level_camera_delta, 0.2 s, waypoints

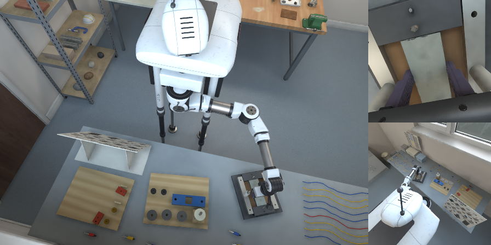R 443 1237 245, 0 100 0, -98 0 -18, 54. Base. Camera 1284, 3 87 49, 100 -3 0

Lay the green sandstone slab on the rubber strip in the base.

R500501501500500500512 B500500500
